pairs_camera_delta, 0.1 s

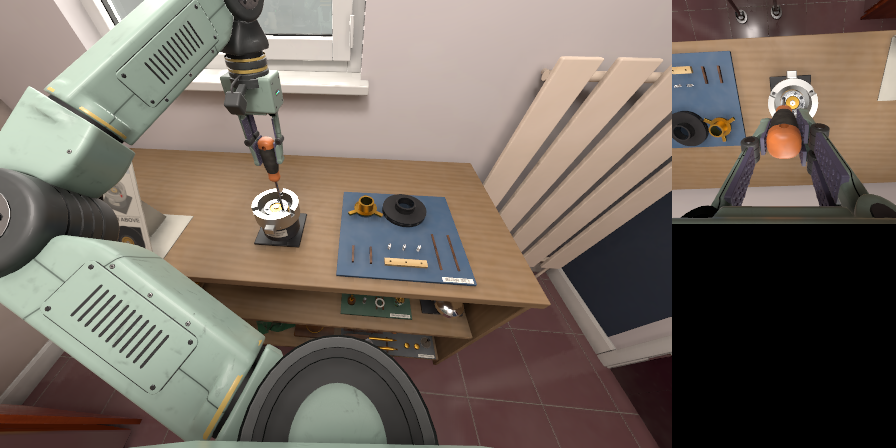R -142 -150 479, 0 67 74, -99 -10 9, 31. Base. Camera 521, 0 -67 -74

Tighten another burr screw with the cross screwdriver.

position x=+0 y=-4 z=-3 rotation rx=+0.0 ry=-1.3 rz=-1.5 grip=-9 | base forward=+0 left=+0 turn_left=+0.0
